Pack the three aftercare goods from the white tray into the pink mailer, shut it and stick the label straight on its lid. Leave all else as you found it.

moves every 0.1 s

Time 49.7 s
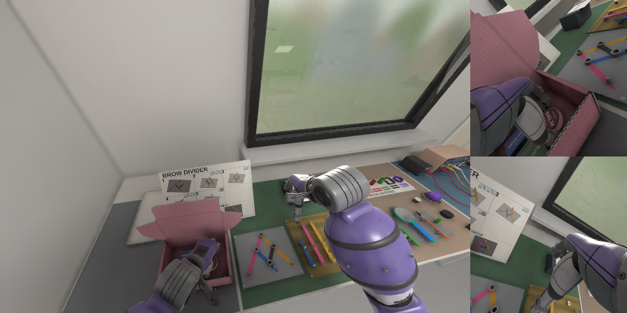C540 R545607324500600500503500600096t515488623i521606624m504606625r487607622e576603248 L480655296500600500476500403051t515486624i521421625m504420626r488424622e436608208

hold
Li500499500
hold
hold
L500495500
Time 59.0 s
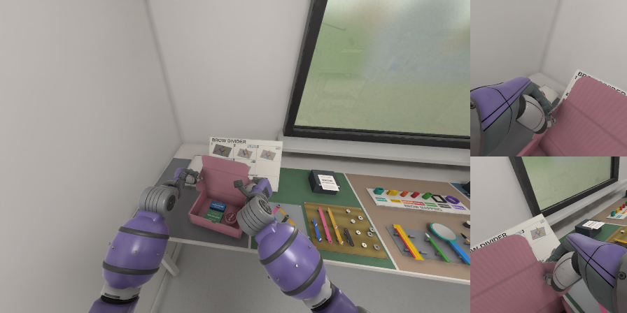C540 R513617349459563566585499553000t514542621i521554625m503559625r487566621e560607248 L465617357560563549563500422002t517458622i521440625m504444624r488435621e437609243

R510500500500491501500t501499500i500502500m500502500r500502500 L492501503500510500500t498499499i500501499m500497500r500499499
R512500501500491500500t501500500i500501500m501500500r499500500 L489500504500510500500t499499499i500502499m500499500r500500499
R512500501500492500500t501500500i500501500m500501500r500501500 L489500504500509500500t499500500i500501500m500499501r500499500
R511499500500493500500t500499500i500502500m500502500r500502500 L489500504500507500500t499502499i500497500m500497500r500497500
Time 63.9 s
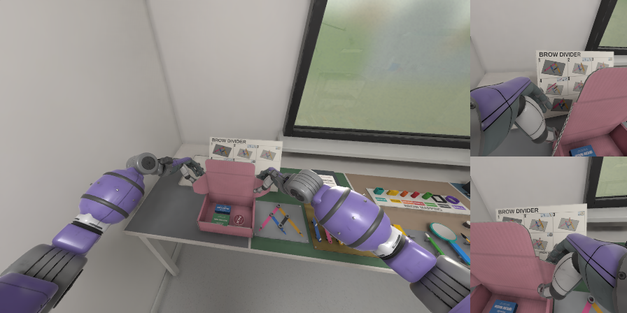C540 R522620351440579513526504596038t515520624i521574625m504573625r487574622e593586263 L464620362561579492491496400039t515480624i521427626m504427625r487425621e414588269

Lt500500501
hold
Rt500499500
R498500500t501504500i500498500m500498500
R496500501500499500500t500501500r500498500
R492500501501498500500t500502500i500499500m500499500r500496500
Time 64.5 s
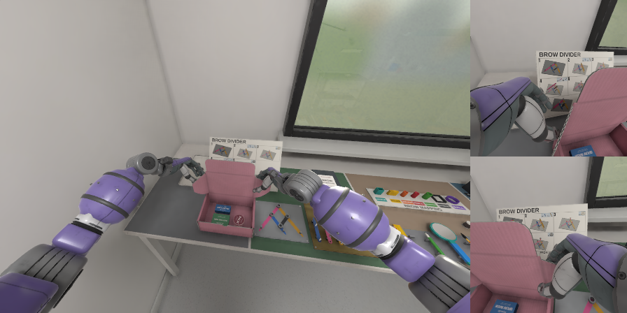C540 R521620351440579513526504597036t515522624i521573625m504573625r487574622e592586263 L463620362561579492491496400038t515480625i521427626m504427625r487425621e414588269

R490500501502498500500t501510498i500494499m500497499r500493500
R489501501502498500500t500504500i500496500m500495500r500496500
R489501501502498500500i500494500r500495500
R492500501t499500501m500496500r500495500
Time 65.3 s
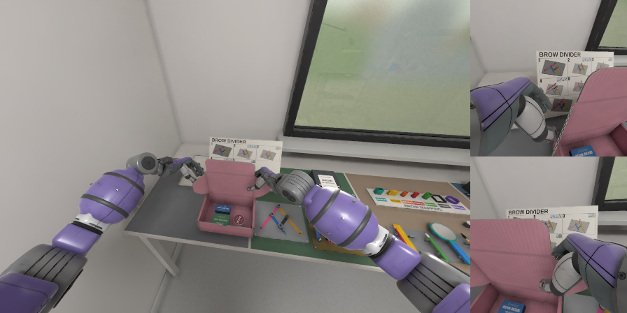C540 R515621352440579513522500598019t515529624i521563625m504563625r487563622e589587265 L463620362561579492491496400038t515480625i521427626m504427625r487425621e414588269

Rt500503500i500496500m500496500r500496500
Rt500503500 Lt500501500
Rt500503500
Rt500501500
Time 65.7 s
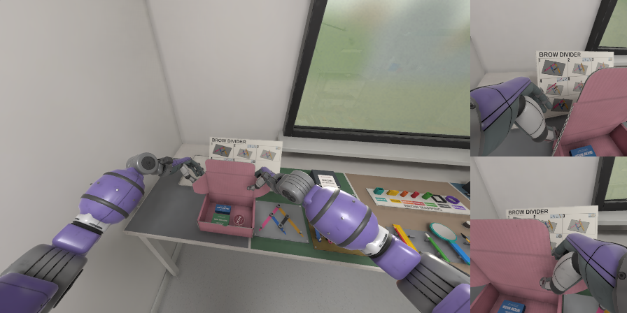C540 R515621352440579513522500598011t515533624i521559625m504559625r487560622e589587265 L463620362561579492491496400039t515480625i521427626m504427625r487425621e414588269

Rt500508498i500495499m500497499
Rt500501500i500500501m500499500
Rt500504499i500499499m500499499
Rt501509497i500495498m500497499r500494500
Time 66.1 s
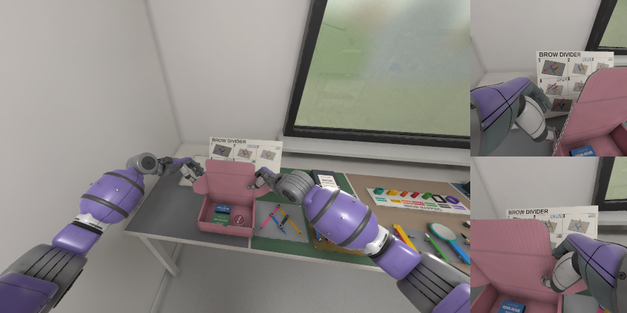C540 R515620352440579513522500598006t515537623i521557625m504558624r487559622e589587265 L463620362561579492491496400039t515480625i521427626m504427625r487425621e414588269

Rt500501501i500496500m500496500r500495500
Rt499499502i500499501m500497501r500495500
Rt500500501i500502500m500501500r501498499 L500500497501499500500
Rt501512495i499496497m501499498r501497499 L501501494502498500500
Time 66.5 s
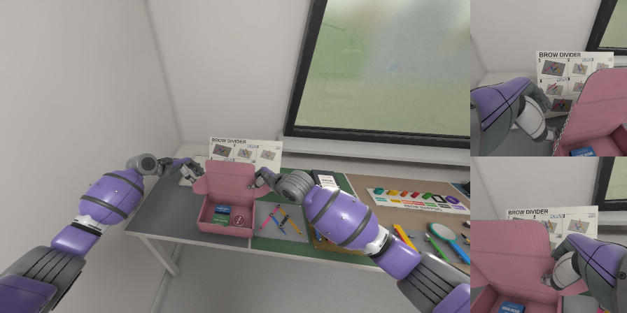C540 R515620352440579513522500598003t515538624i521555624m504555625r487555622e589587264 L463620361561579493492497400039t515480625i521427626m504427625r487425621e414588269

Rt503522489i499490495m501496497r501496498 L503501491502497499500
Rt503523489i499490496 L507500490502498499500
Ri500490496m500494498 L512500491502499500500
L517500493501499500500t501500500i500501500r500502500
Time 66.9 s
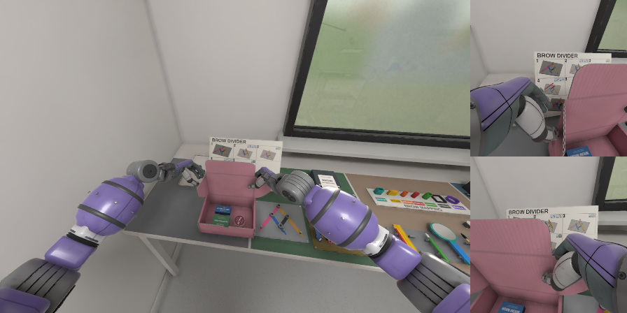C540 R516621352440579513521500598000t515541623i521553623m504555624r488555622e589587265 L467620358561579497495500400038t514479624i521427626m504427625r487425621e413591264

Rt503522490i500489496m500494498 L519501495t501495499i500504499m500501499
Rm500494497 L520501496t502490498i500507499m500503499r500506500
L518501496t503482496i500510498m500505499
L516501496t504483496i500509498m500506499r500505500
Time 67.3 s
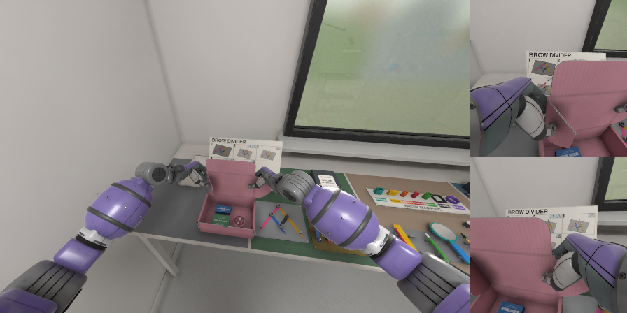C540 R516621352440579513522500598000t515541623i522553624m504554624r488555621e589587264 L474620356561579497495500400019t513466622i521435624m504430624r487431621e415592264

L514501497t504481495i500511497m500507499r500504500
L513500499t504488497
L511500501t504489497i500511497m500506499r500504500
L509500502t503491497i500512497m500505499r500505500
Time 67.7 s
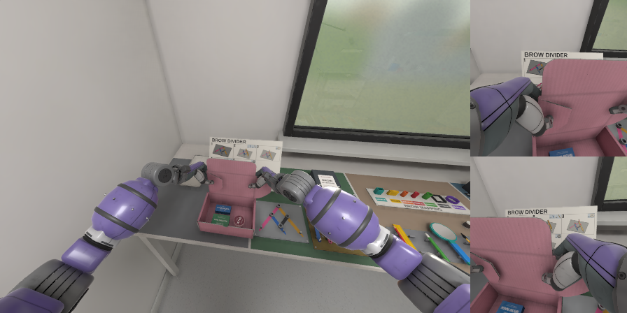C540 R516621352440579513522500598000t515541623i522552624m504554624r488555621e589587264 L478621356561579498496500400002t514456619i521440623m504438623r487436621e418594264

L506500502t503491497i500512497m500505499r500505500
L505500501t503490496i499512496m500505499r500504500
L505500500t504488495i499512496m500505499r501504499
Lt504487495i499512496m500505499r501504499
Rt504522490i498488495 Lt504486495
Lt504485494i500513495m500505498
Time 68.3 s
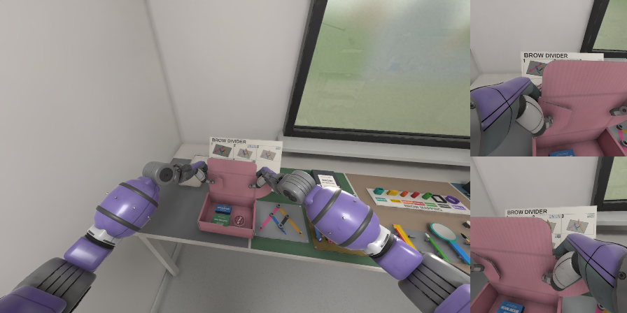C540 R516621352440579513522500598000t515541623i521552624m504554624r488555621e589587264 L478620357561579498496500400000t513457621i521442624m504441624r488439622e419593265

Lm500506498
Lr500504499
hold
L504501499
R495500500 L503501499
Rt502511496i499494497m500497499r500498499 L501501500
R494500500t500501500i500500501m500500501r500500501 L498500501
R493500500t500499500i500501500m500501500r500501500 L496500501
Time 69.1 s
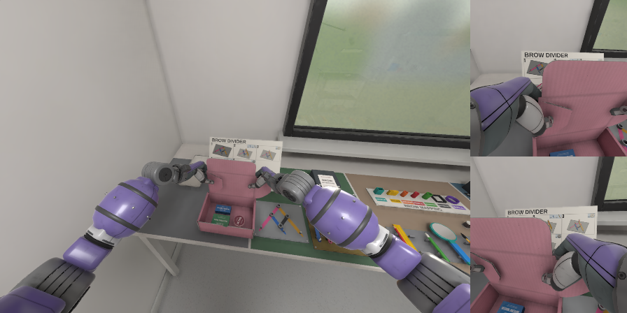C540 R516620352440579513522500598000t515540623i521553624m504554624r487555622e589587265 L477621357561579497496500400000t513457621i521443624m504441624r487440622e418593265

R493500501t500499500i500502500m500502500r500502500 L494499501
Rt501501499i500500499m500500499r500500499 L494499501
R499501500499501500500t501500500m500501500r500501500 L495499502t503487495i499511496
R504501498t501495500i501506500m500505500r500506500 L497500501t502491497i499509497m500504498
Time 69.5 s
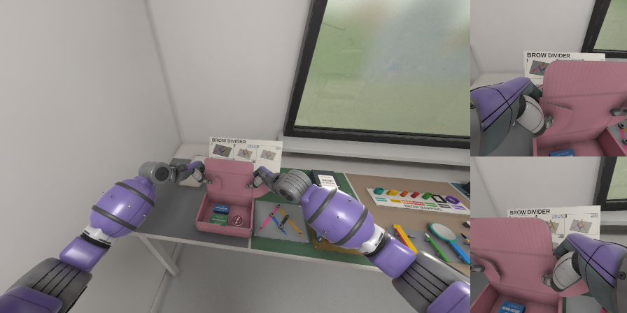C540 R514621353440579513522501598002t515539623i521555624m504556624r487556621e587588265 L475620357562579497495500400001t513458621i521443624m504441624r487440622e417593265

R510500497499501500500t500489501i500512501m500509501r500510500 Lt502490496
R518499496t500492501i500509501m500506501r500507500 Lt502490497
R525499496t500491501i500508501m500508501r500508500 Li500509497
R531500496m500505500r500504500
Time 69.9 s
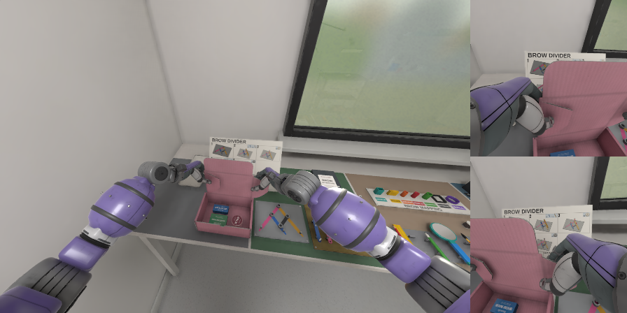C540 R521620351440579513523502597021t515529624i521565625m504564625r487565622e592586262 L475620357562579497495500400001t513458622i520443624m504441624r487440622e417593265

R535500496t500494500i500505500m500507500r500506500e524486488
R533500498m500503500r500503500e522485490
R532500502t500495500i499505500m500505500r500505500e518486493 Lt502489496m501505499
R528501508t500496500e512488498
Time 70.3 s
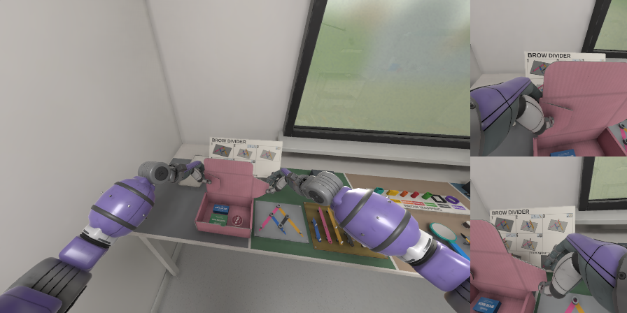C540 R535620351440579513523501597032t515523624i521571625m504570625r487571622e601581258 L475620357562579497495500400001t513458622i521443624m504441624r487441622e417593265

R522500515i500503500m500503500r500503500
R514500516
R508500514
R504500509
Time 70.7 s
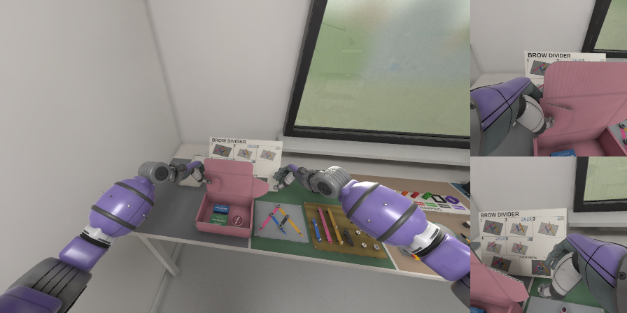C540 R542621357440579513523502597038t515521624i521573625m504573625r487574622e602578261 L475620357561579497495500400001t513459622i521443624m505442625r487441622e417593265

R501500504
hold
hold
Lt501488495m500505497r500502499
R498501501
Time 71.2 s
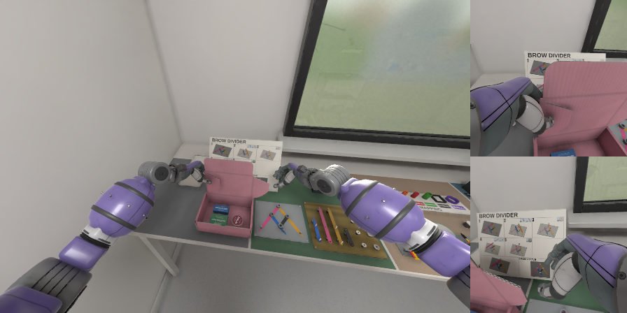C540 R542621358440579513523502597038t515521624i521573625m504573625r487574622e602578261 L475620357561579497495500400001t513459622i521443624m505442625r487441622e417593265

R495501504
R490500507499500500500
R483500508
R481501504
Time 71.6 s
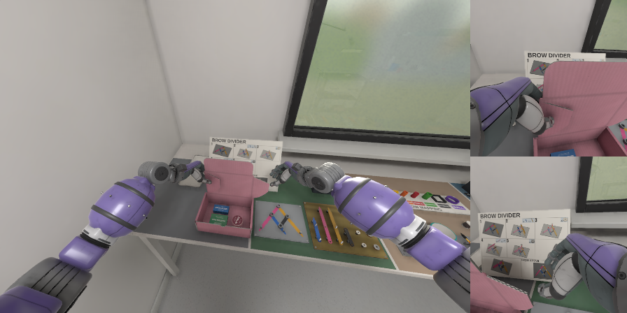C540 R539621360440579512523502597038t515521624i521574625m504573625r487574622e598579264 L475620357561579497495500400001t513458622i521443624m505442624r487441622e417593265

R483500498
R487499491
R491500487
R494500486t500499500 Lt501487495i499510497m500506497r501501500
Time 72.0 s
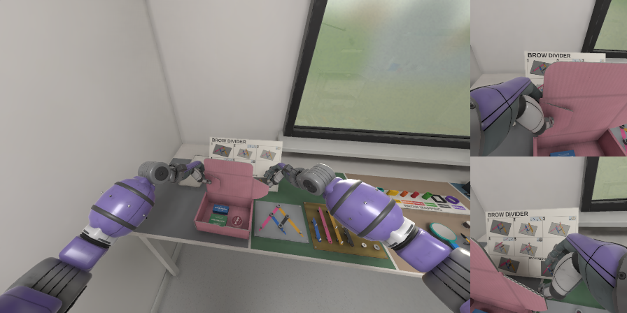C540 R532621357440579512523502597038t515521624i521574625m504573625r487574622e597581264 L475620357561579497495500400001t513459622i521444624m505442624r487440622e417593265

R494500486 Lt502484494i499511496m500507497r501502499
R493500487 Lt503481492i499512495m500508496
R492499489t501499501 Lt503480491i500512495r500504499
R490500491 Lm500509496
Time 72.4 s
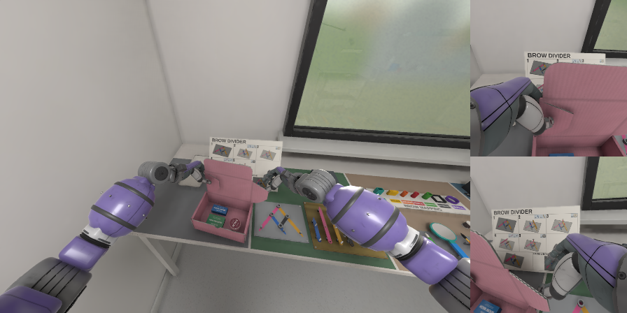C540 R529621352440579512523502597038t515520624i521574625m504573625r487574622e597583261 L475620357561579497495500400000t512458622i520445624m504442624r488439622e417593265

R488500493t501499501 Lt504480491
R485500495
R483500498e493503505
R482500501
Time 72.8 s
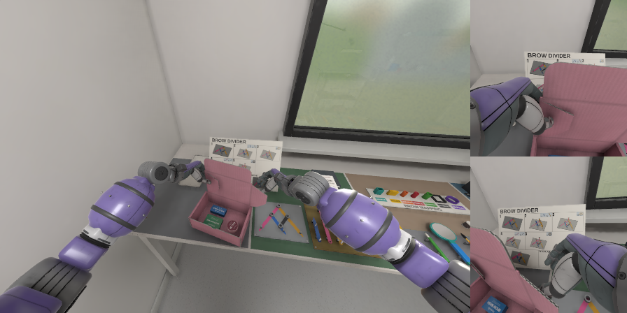C540 R523621350440579512523502597038t515520625i521574625m504573625r487574622e595585261 L475620357561579497495500400000t512459622i521445624m504441625r487438623e417593265

R482500503
R482500503t500503499i500499500r500497500 Li499510496m501510495r501506498
R483500503t500509498i500496499m500498499
R487500503t501516496i499492498m500496499r500494500
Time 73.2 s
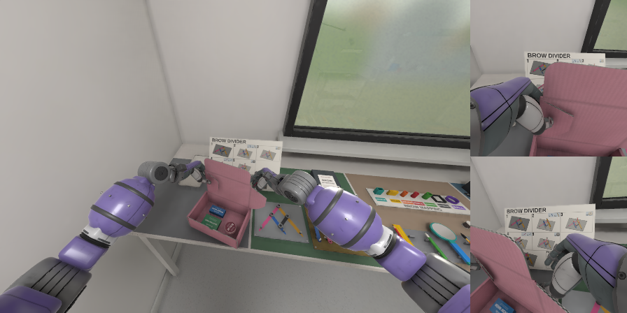C540 R516620351440579512523502597034t515524624i521572625m504573625r487572622e590587264 L475620357561579497495500400000t511458622i521446624m505441625r487438623e417593265

R490501502t502522494i499488498m501494499r500496500
R490501502m501494499r500497500
R492500503t502516495i500490498m500493499r500497500
R495500503t501506499i500494499r500495500
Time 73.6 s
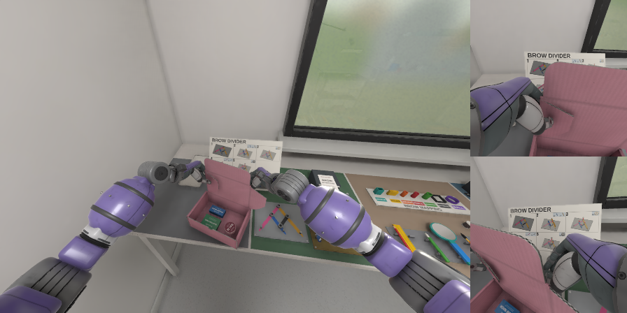C540 R512621352440579512523503597002t517546618i520560623m504566624r487568622e586588266 L475620357561579497495500400000t511458622i521446624m505441625r487438623e417593265

R498500503t501507498i500493498m500494499r500495500
R499500502t500504499r500495500 Lt506480491m500511494
Rt499498502i500498500m500498501r500496500
Rt499490505i500503502m500502502r500497500
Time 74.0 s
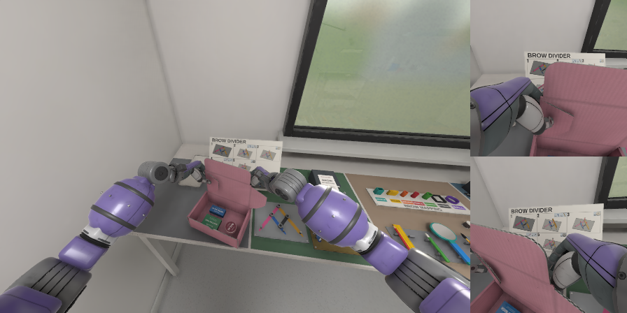C540 R511621353440579512523503597000t516548619i521558623m504560623r487561622e585588267 L475620357561579497495500400000t512458622i521445624m505441625r487438623e417593265

Rt499488505r500497500
Rt500496502i500500501m500500501r500497500
Rt501510496i500492498m500495499r500497500
Rt503522490i500486495m500492497
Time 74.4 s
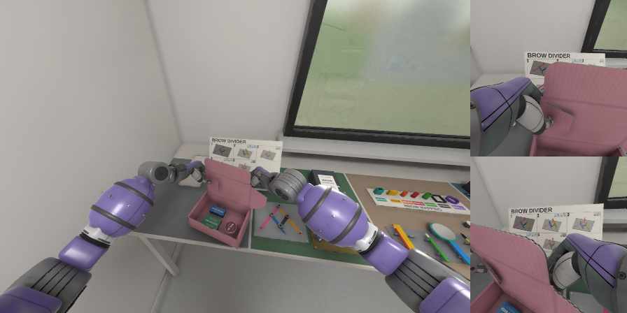C540 R511621353440579512523503597006t515540623i521560625m504562625r487558622e585588267 L475620357561579497495500400000t512458622i521445624m505441625r487438623e417593265

Rt502520491i500488495m500493497r500498500
Rt502512495i499491497m500496499
Rt501502499i499496499m500500501
Rt500494502i500500501m500502502r500498500
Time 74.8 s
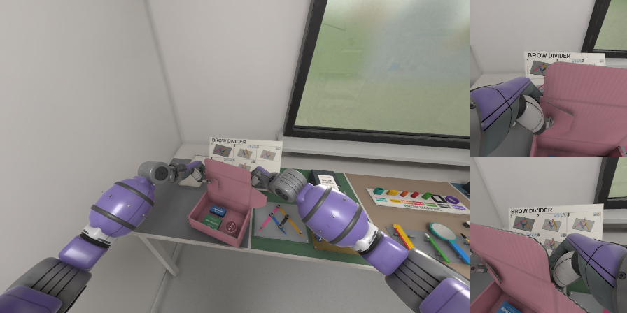C540 R511621353440579512523502597000t515548620i521557624m504556623r487556622e585588267 L475620357561579497495500400000t512459622i521445624m505441625r487438623e417593265

Rt500491503i501501501m500503502
hold
Rt501500500i500498499m500499500r500499500
Rt502513495i499492497m500496498
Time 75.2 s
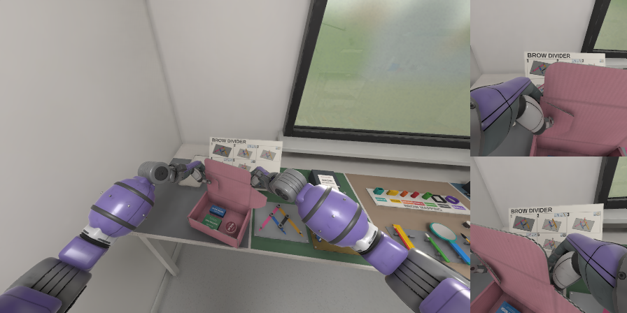C540 R511621353440579512523503597000t515543622i521556625m504557625r487554622e585588267 L475620357561579497495500400000t512459622i521445624m505441625r487438623e417593265

Rt503522490i499487495m500493497
Ri499488495
Rt501509496i499492497m500499499
Rt501500500i499497499m500501501r500499500
Rt500492503i500501501m500503502
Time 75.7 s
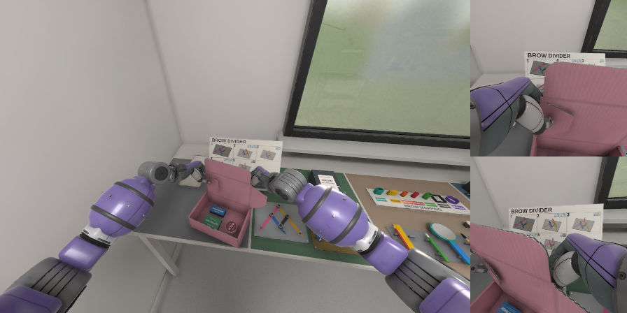C540 R511621353440579512523502597000t515548620i521556625m504554623r487554622e585588267 L475620357561579497495500400000t512459622i521445624m505441625r487438623e417593265

Rt500492502 Lt507480491m500512493
hold
Rt501507497i500495498m500498499
Rt502519492i499489495m501495497
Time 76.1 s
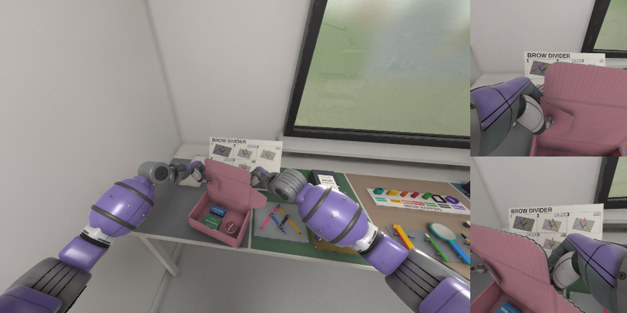C540 R511621353440579512523503597000t515543622i521556625m504556625r487553622e585588267 L475620357561579497495500400000t512459622i521445624m504441625r487438623e417593265

Rt503522490i499487494m501494497
Rt503515493i499490496m500496498
Rt502504498i500495498m500499500
Rt501495501i499500500m500502501
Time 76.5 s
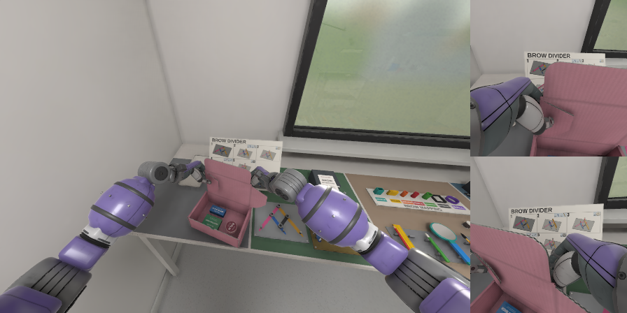C540 R511621353440579512523503597000t515548620i522555625m504554624r487553622e585588267 L475620357561579497495500400000t512459622i521445624m504441625r487438623e417593265

Rt500492502i500502501
Rt500493502
hold
Rt501507498i500495498m500498499
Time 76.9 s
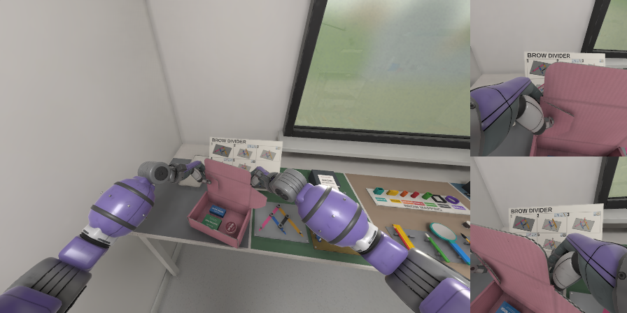C540 R511621353440579512523503597000t515542622i522557626m504556624r487553622e585588267 L475620357561579497495500400000t512459622i521446624m504441625r487438623e417593265

Rt503518492i499488495m500495498
Rt503522490i499487494m500494497
Rt502515493i499490496m500496498
Rt501504498i499495498m500499500
Rt501495501i499501500m500502501
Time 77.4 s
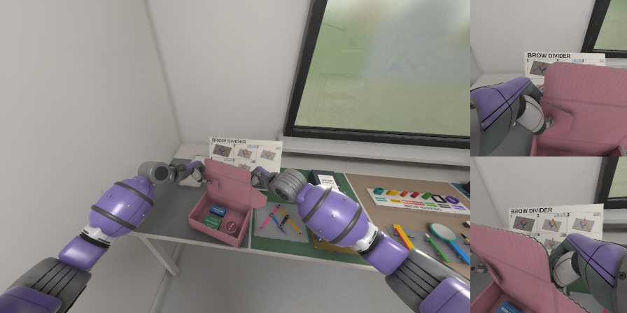C540 R511621353440579512523503597000t514549620i522555624m504554624r487553622e585588267 L475620357561579497495500400000t512459622i521445624m504441625r487438623e417593265

Rt500492502i500503501m500503501
Ri500502501
Lt507481492i499509496m501513493
Rt501507498i499494498m500498499
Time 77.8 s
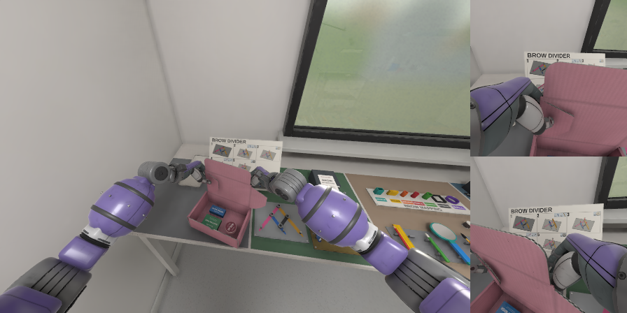C540 R511621353440579512523503597000t514542622i522557626m504557625r487553622e585588267 L475620357561579497495500400000t512459622i521446624m504441625r487438623e417593265

Rt503518493i499488495m500494498
Rt503521490i499487494m500493497 Lt507480492
Rt503514493i499490496m500496498
Rt502504498i499496498m500499500
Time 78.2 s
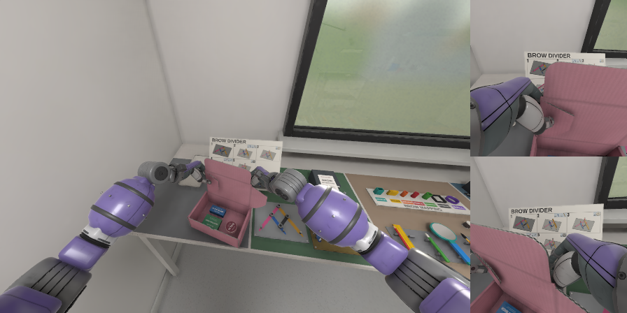C540 R511621353440579512523502597000t514549620i522555624m504554623r487553622e585588267 L475620357561579497495500400000t513459622i521445624m505441625r487439622e417593265

Rt501495502i500501500m500502501
Rt500492503i500502501m500503501
Rt500493502i500502501
hold
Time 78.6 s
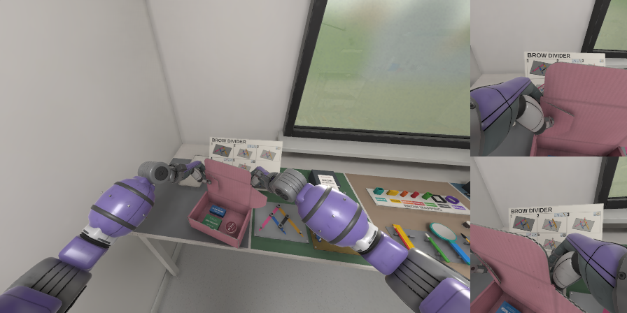C540 R511621353440579512523503597000t514543622i522557625m504556624r487553622e585588267 L475620357561579497495500400001t512459622i521445624m505441625r487439622e417593265

Rt501507497i500495498m500498499
Rt503518492i499488495m501495498
Rt503522490i499487494m501493497
Rt503514493i499490496m500496498
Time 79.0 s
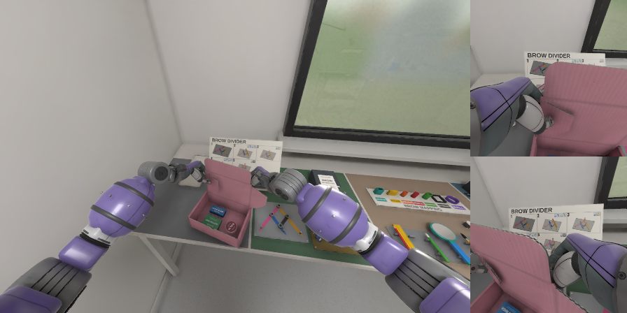C540 R511621353440579512523503597000t514549620i522554624m504554624r487553622e585588267 L475620357561579497495500400001t513459622i521445624m505441625r487439622e417593265

Rt501504499i499496499m500499500
Rt501495502i499501501m500502501
Rt500491503i500502501m500503501
Rt500493502i500501500m500502501r500499500
hold
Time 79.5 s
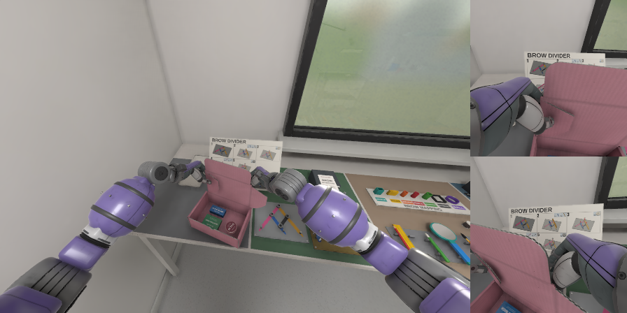C540 R511621353440579512523503597000t514543622i522557625m504556625r487553622e585588267 L475620357561579497495500400001t513459623i521445624m505441625r487439622e417593265

Rt501508497i499495498m500497499 Lt508479491i499508497m500513492
R501500501t503518492i499489495m500494497
R503500503t503519492i499489495
R505500506t502509496i499493497m500498499
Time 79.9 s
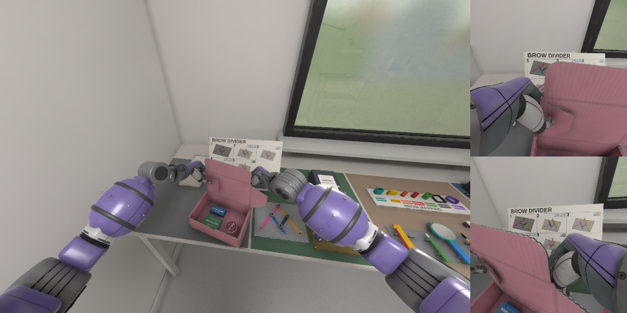C540 R512621353440579512523503597000t514548620i522554624m504554624r487552622e586588267 L475620357561579497495500400001t513458622i520445625m506441624r487439622e417593265

R506500509t501498501i499499500m500501501r500505500
R510500509t500485504i500503502m500502502
R514500508t500482504i500505502m500505502r500507500
R521500507t500487503m500504501r500504500
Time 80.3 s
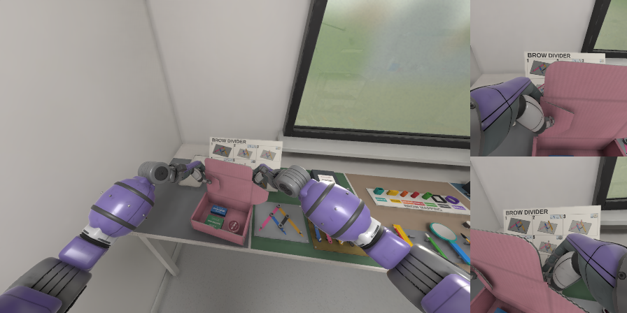C540 R516621357440579512523503597005t514537623i521558626m504556625r487557622e587586268 L475620357561579497495500400000t514458623i520444625m506442624r487440622e417593265

R526500505i500503500m500504500r500503500
R530501503t500497500i500503500m500504500r500504500 Lt506480491i500510496
R533501500t500499500m500503500r500503500e521488493
R535500497t500496500i500505500m500505500r500505500
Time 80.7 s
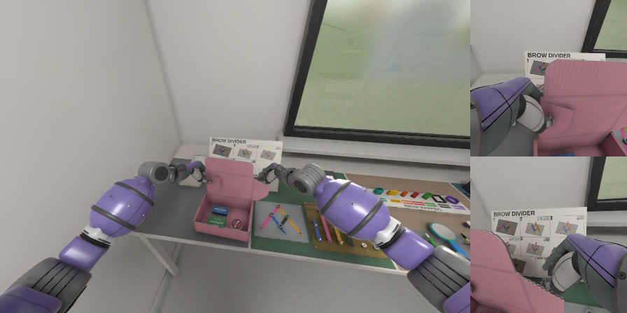C540 R528621358440579512523502597016t514531624i521562626m504561626r487562622e594582266 L475620357562579497495500400000t515458622i521444625m506442624r488441622e417593265

R534499494t500499500i500502500m500502500r500502500
R527499488500500501500t501495500i500505499m500506500r500506500
R520498482t501499500i500501499m500502500r500502500 Lt504480491i499512495m499512493
R512497477500501502500t501494500i500506500m500506500r500506500
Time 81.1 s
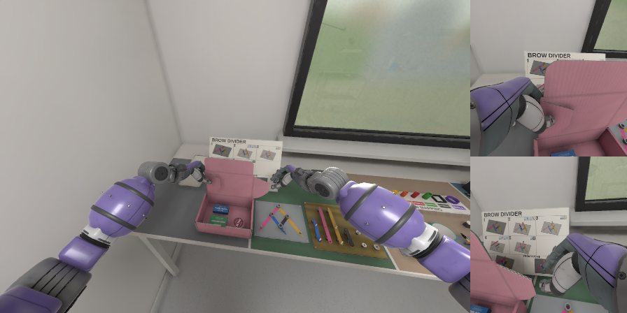C540 R540620353439579512523502597024t515527624i521566625m504566626r487567622e603578259 L475620357562579497495500400000t515458623i521444625m505443623r488442621e417593265

R505496475t500498500i500502500m500502500r500502500
R501498479500501502500t500496500i500504500m500504500r500504500
R500498487
R500499493t500498500
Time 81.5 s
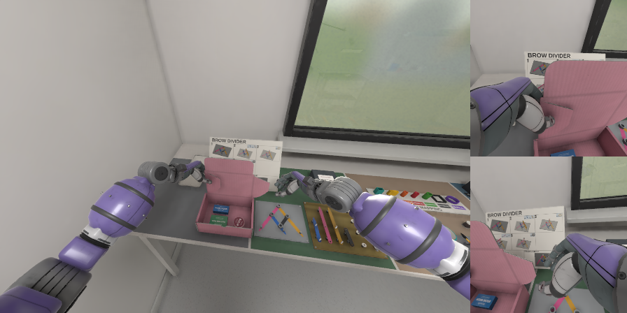C540 R541619345438577514525503597031t515524624i521570625m504570626r487571622e607578252 L475620357562579497495500400000t514458623i521444625m504443623r488442621e417593265

hold
hold
hold
hold
R497500503501500501500 Lt503480491r500501500
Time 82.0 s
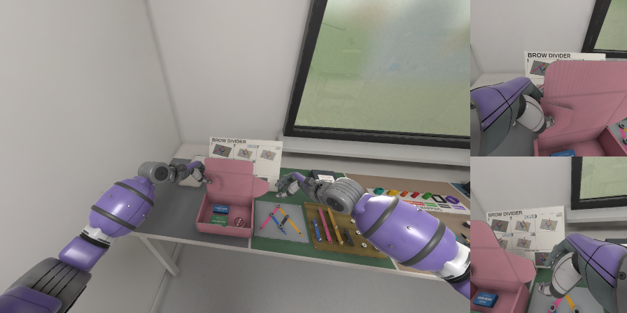C540 R541619344437577514524503597033t515523624i521570625m504571626r487571622e608577251 L475620357562579497495500400000t514458623i521444625m504443623r488442621e417593265

R494501507502501501500t500501500m500499500r500498500
R490501510502501502500t500505499i499497499m500498499
R486500511502501502500t500502500i500498500m500497500r500498500 Lt502487495i499508497m501508496
R483500509t500503500i500498500m500499500r500497500 Lt502488495i499507497
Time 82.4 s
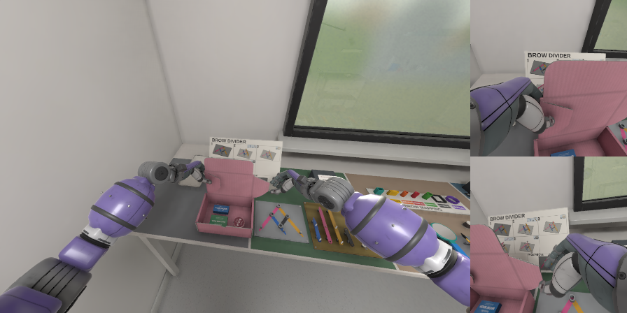C540 R536619349436575517526501597028t515526624i521569625m504569625r487569622e604581254 L475620357562579497495500400000t514458623i521443625m505443624r488442622e417593265

R480501507501501501500t501509498i500495499m500497499r500495500
R480502505t500503500i500497500m500496500 Lm500508496r500501500
R482501504500502500500i499500500m500499500r500497500e488507507
R487501503t500505499i500497500m500498500
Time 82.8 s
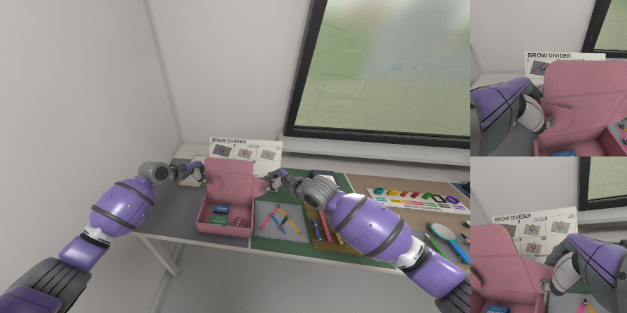C540 R529619351435574518527500596021t515530624i521566625m504566625r487565622e598585257 L475620357561579497495500400001t514459622i520443625m505443624r487442622e417593265

R492500502t500501500i500497500m500497500r500499500
R495501501t500505499m500497500
R498500500t499497501i500500501m500499500
Rt500503500i500498500m500499500 Lt501487495
